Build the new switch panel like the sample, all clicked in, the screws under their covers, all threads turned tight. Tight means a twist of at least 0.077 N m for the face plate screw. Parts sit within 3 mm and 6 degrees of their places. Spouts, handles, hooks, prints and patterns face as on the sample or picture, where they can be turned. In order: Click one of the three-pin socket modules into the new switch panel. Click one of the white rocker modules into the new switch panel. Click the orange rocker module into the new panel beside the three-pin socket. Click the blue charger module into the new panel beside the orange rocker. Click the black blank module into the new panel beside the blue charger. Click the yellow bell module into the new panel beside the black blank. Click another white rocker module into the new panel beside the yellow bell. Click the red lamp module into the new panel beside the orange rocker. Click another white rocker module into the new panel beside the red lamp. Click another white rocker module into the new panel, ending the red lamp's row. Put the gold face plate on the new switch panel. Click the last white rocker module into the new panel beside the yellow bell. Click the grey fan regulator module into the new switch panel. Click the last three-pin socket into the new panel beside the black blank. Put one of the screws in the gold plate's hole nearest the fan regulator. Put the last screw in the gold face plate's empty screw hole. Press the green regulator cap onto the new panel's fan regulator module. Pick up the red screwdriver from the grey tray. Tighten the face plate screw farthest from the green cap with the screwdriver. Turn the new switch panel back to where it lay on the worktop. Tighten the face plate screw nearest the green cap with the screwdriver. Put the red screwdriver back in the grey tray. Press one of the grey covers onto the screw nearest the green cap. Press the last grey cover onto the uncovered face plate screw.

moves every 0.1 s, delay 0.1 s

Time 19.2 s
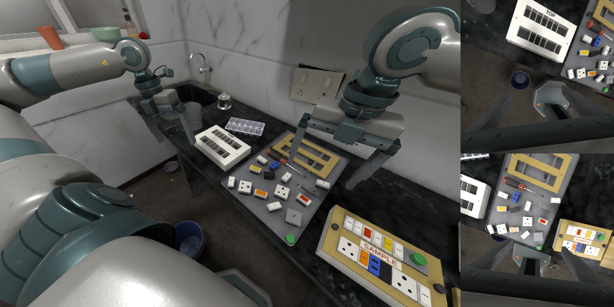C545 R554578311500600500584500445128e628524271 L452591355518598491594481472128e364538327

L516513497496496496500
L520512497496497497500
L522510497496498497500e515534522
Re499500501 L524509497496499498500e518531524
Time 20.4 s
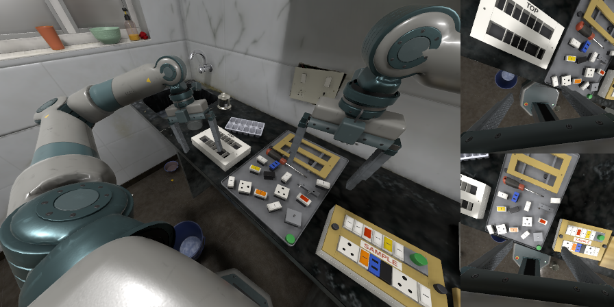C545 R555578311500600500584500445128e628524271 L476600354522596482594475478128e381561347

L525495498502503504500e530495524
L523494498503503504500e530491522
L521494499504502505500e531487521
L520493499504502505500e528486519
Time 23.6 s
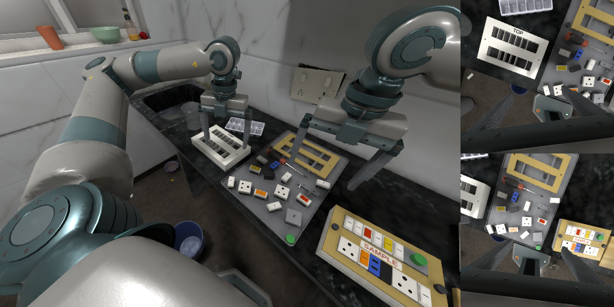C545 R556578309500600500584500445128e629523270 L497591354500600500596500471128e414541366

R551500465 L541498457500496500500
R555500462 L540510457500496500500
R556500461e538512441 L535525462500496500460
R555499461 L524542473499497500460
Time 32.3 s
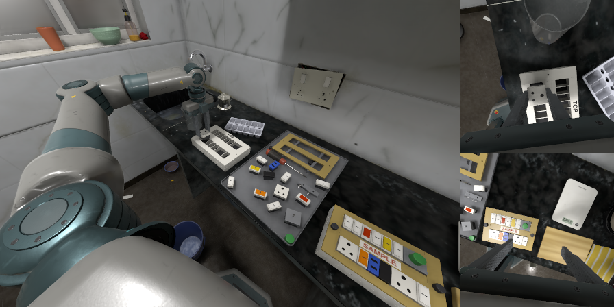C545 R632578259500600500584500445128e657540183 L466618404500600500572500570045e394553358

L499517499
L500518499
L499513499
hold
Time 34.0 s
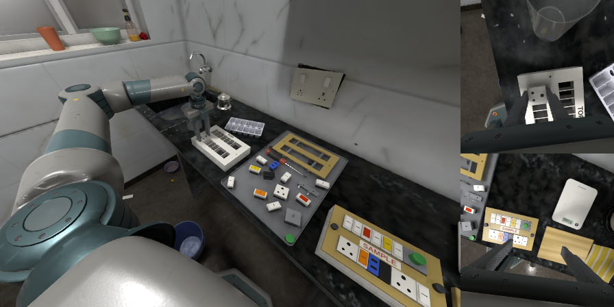C545 R632578259500600500584500445128e657540183 L466625404501600500572499570045e394555358

hold
hold
L500498499
L500492499
L500486499
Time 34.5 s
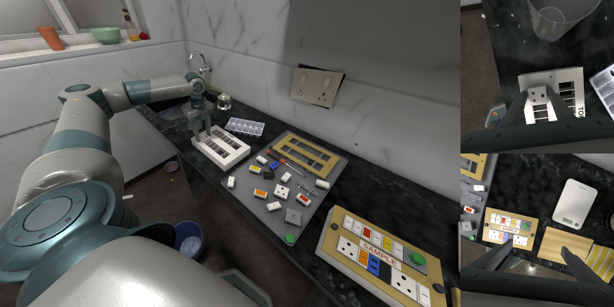C545 R632578259500600500584500445128e657540183 L466625404500600500572500570057e394555358

L501486498
L502490497500501501500
hold
hold
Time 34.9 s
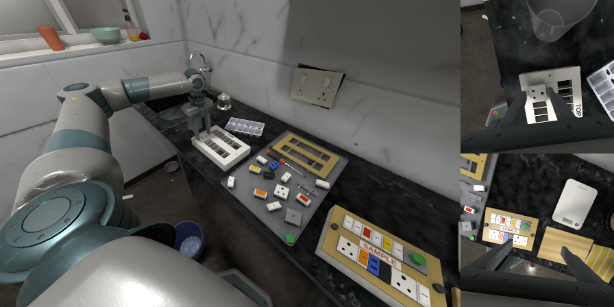C545 R632578259500600500584500445128e657540183 L466622404500600500572500569057e394554358

L501499499500500500500
hold
L500499499500500500460
L500499499500500500460
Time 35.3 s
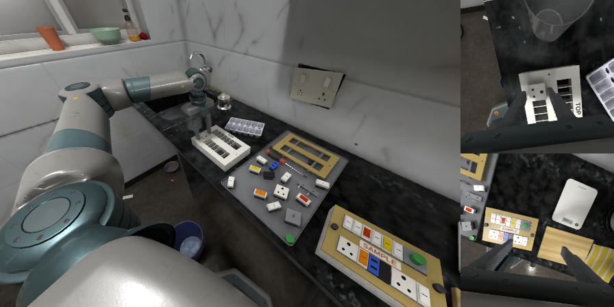C545 R632578259500600500584500445128e657540183 L467621403500600500572500569057e394554358

L499499499500500500460
L499499499500500500487
hold
hold
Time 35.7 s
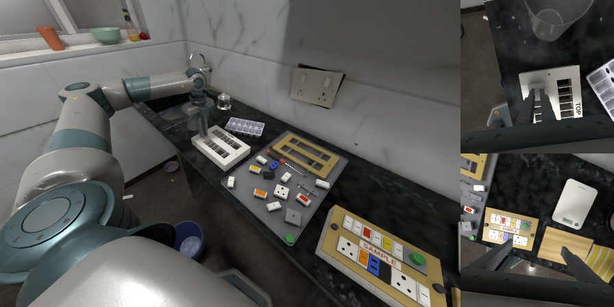C545 R632578259500600500584500445128e657540183 L466621403500600500572500569014e394554358

L500502499
L500508499
L500513499
L500516500
L499517499
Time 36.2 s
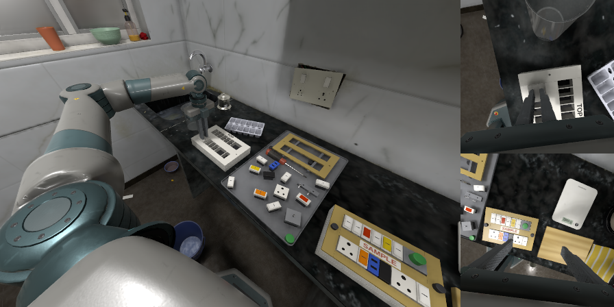C545 R632578259500600500584500445128e657540183 L467623403500600500572500569014e394555358

L499522499
L499525499
hold
hold
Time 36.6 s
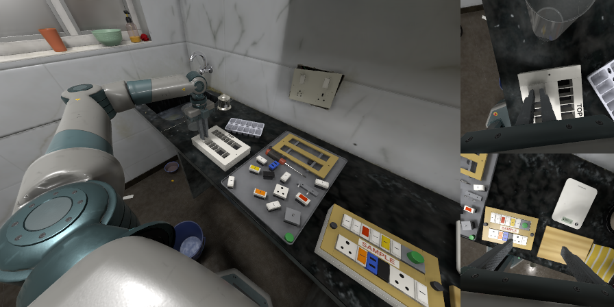C545 R633578260500600500584500445128e657540185 L467624405500600501572500569014e395556360

hold
hold
L499511499
L499497499499499500500
L501483496499498500500
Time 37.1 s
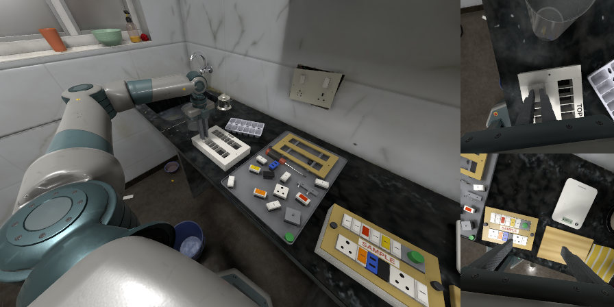C545 R633578260500600500584500445128e657540185 L467624405500600500572500569014e395556360

Re500500500 L504471491500495500540e499488499
L512469473501491499540e499486499
L521478455501487500537
L528490443500484500500
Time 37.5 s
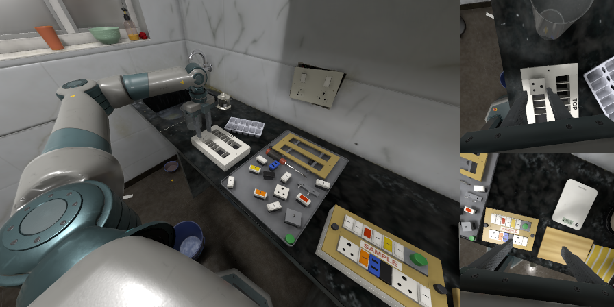C545 R632577259500600500584500445128e657540183 L469616399500600500568500574057e394552358

L531497440500483500500
L532500440499483500500
L532500439499484500500
L532500438499484500500
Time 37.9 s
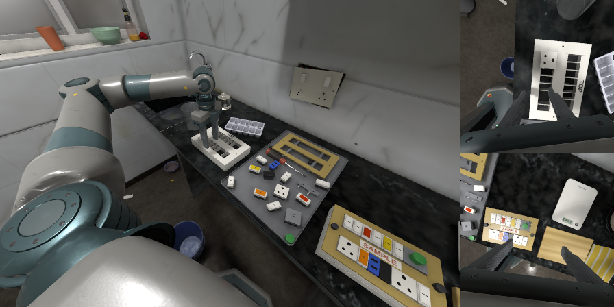C545 R632577259500600500584500445128e657540183 L479615380500600501552500585057e396552359

L532499437499483499500
L532500438499483499500e533498516
L532502439499483500500e537496517
L531508440499483500500
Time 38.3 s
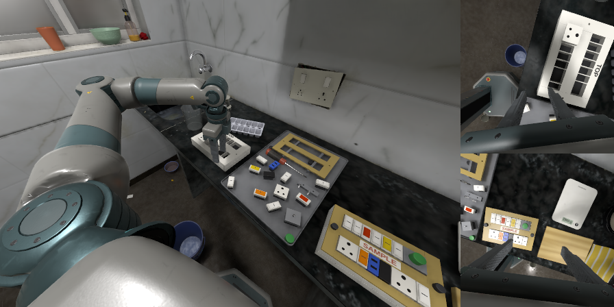C545 R632578259500600500584500445128e657540184 L490615359500600500535500594057e404552363

L529516444499484500500
L522525457499487500500
L514531472499490499500
L506525485
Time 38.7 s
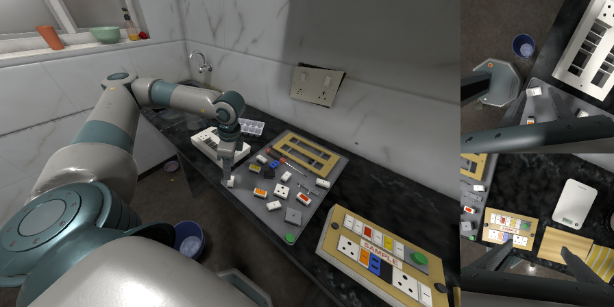C545 R632577259500600500584500445128e656539184 L498618344499600500520500598057e418551369

hold
hold
L499500499500500500500
hold
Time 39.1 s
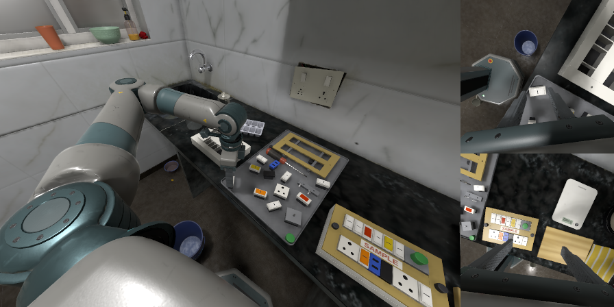C545 R632577259500600500584500445128e657539184 L500624340500600500515500599057e421555370

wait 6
L500505500
L500510500501501500500
L500514500
L499513500
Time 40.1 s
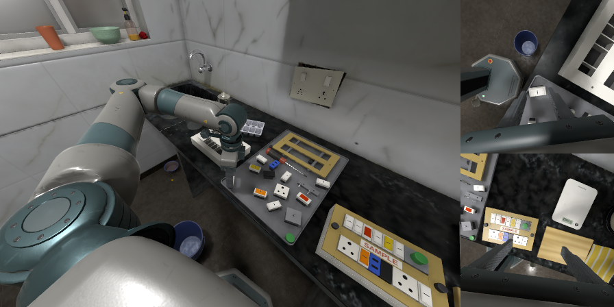C545 R632577259500600500584500445128e657540184 L500626340500600500515500599057e421556370

L499509500
hold
hold
L499500499500500499460
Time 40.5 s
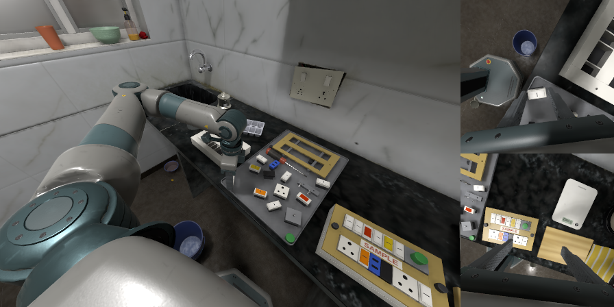C545 R632577259500600500584500445128e657540184 L500629340500600500516500599057e421558370

L499499499500500499460
L499499499500500500460
L499499500500500500490
L500499500500500500490
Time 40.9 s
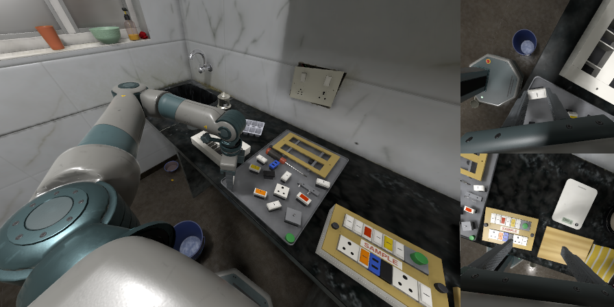C545 R632577259500600500584500445128e657540184 L500629340500600500516500599045e421559370

L499499500500500500490
L499497499
L499483499
L499466500500501500500
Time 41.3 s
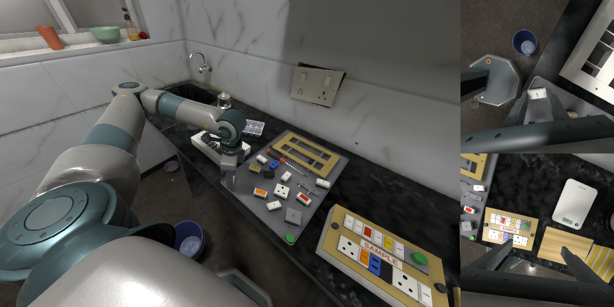C545 R632577259500600500584500445128e657540184 L500629341500600500516500599045e421558370

L498452508500505500500
L496448518499512500500
L493460537499521500500e482480494
L489477553500529500500e478490491
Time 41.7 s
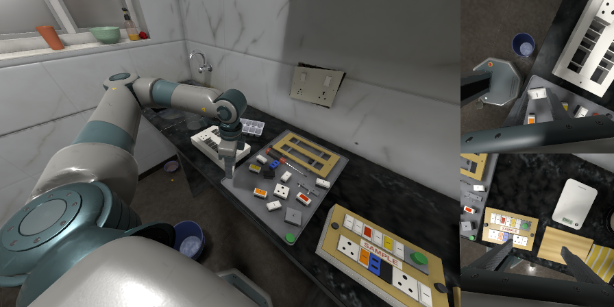C545 R632577259500600500584500445128e656540184 L500614344500600500524500597045e419552370

L487491565500534500500e479499492
L486500567501535500500e482504493
L488506559501532500500
L490513546501526500500
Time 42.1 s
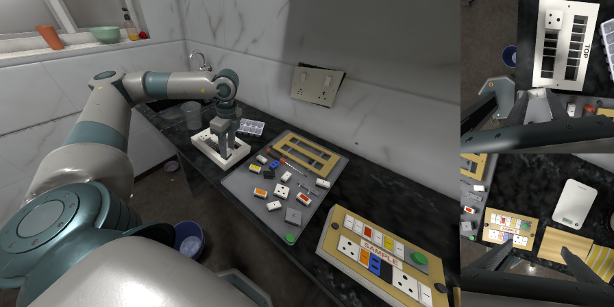C545 R632577259500600500584500445128e657540184 L496611365500600499558501582045e412550367

L494512528501517500500
hold
hold
L499500500
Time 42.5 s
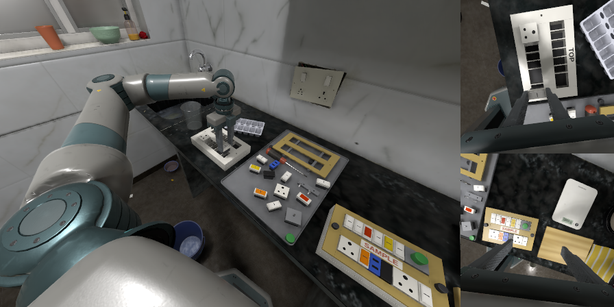C545 R632577259500600500584500445128e657540184 L494614374500600499572501570045e410552366

hold
hold
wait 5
L500505499501500500500
L500510500
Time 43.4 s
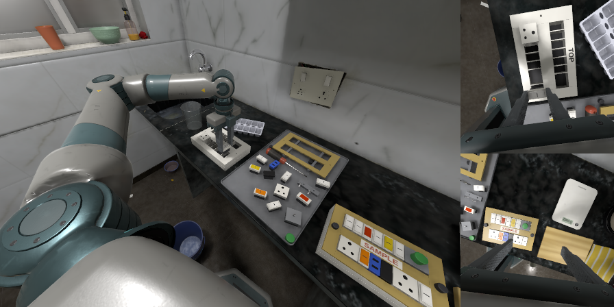C545 R632577259500600500584500445128e657540184 L494615374500600499572500569045e410552366

L500515499
L499516500
L499517499
L499518499
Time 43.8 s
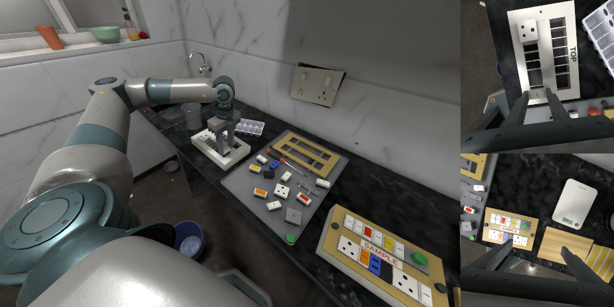C545 R632577259500600500584500445128e657540184 L494620374500600500572500569045e410554366

L499520499
L500522499
L500517499
hold
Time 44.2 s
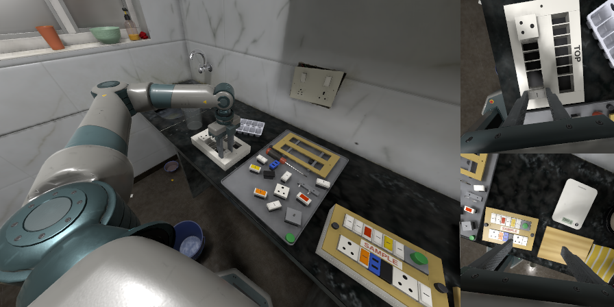C545 R632577259500600500584500445128e657540184 L494624375500600501572500569045e410556367

hold
hold
hold
hold
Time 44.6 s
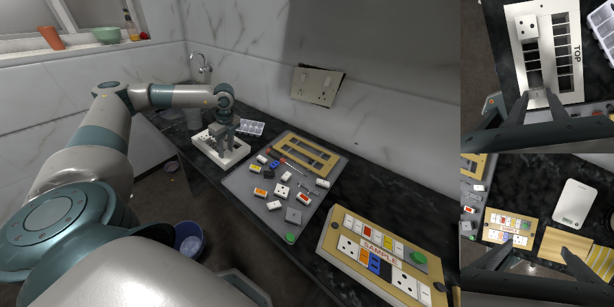C545 R633577260500600500584500445128e657540185 L495625375500600501572500569045e410556367

L499506499
L499501499
L500500499
hold
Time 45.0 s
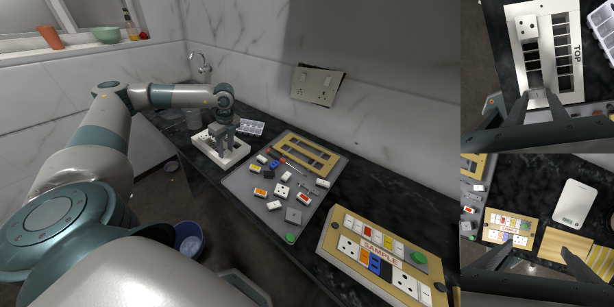C545 R632577259500600500584500445128e657540184 L494624375500600500572500569045e410556366

hold
L500500499500500500512
hold
hold
